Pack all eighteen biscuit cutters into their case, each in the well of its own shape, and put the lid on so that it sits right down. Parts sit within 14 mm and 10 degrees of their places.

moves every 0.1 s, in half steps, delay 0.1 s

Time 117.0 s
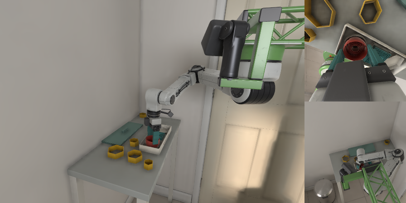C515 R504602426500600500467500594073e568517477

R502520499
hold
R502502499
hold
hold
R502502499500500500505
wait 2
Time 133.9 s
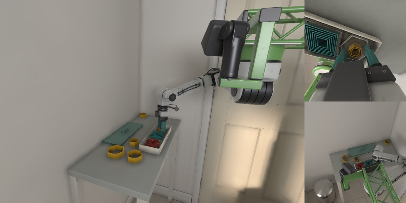C515 R519604469500600500480500598059e600518481

R456456459500510500500e451476499
R433472435500516500500e423492500
R425486426500522500500e409502497
R421496424500524500500e402508492
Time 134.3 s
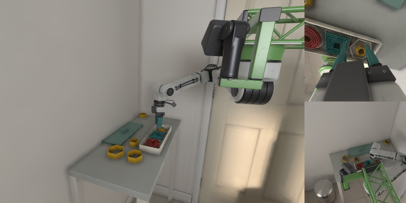C515 R509595460500600500488500599059e587513480

R420500422500524500500e401512487
R420500422500524500500e400512481
R421500424498524501500e404514476
R427504430498522501500e415514475
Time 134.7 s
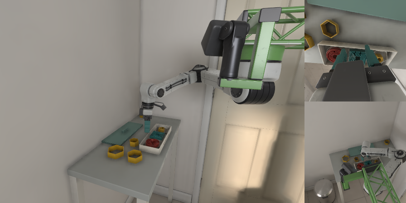C515 R494595446500600501504499600059e571515478

R437508438500522500500
R451514455500520500500
R469520472500516500500
R487520487501510502500
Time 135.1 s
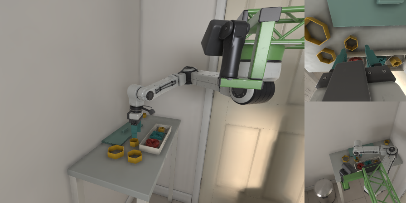C515 R481597433501600500520500598059e555518472

R496512493
R500506500498500501500
hold
hold
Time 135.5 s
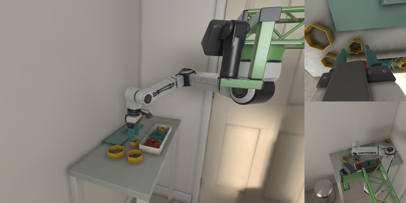C515 R479600431500600500524500597059e552521471

hold
R500516500
R500532500
R500532500500502500500
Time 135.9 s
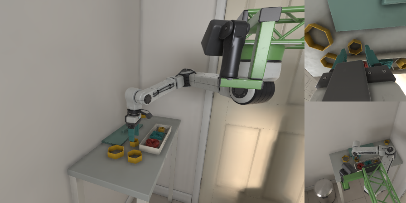C515 R479602431500600500524500597059e552523471

R500516500
R500506500
hold
hold
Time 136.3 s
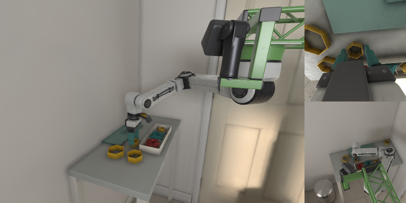C515 R479606431500600500525500597059e552525471

hold
R502500499500500500484
hold
hold
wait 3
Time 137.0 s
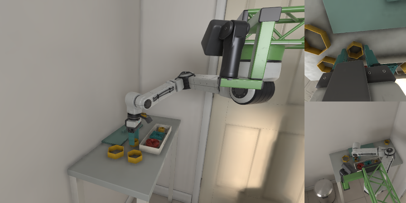C515 R479606431500600500525500597051e552525471

hold
hold
R500480500e497482499
R500446500
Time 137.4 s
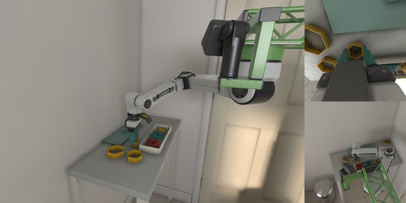C515 R479606431500600500525500597046e552525471

R513426513500496500500
R539430537500488500500
R561448559500482500500e575458527
R574472572500478500500e589468528
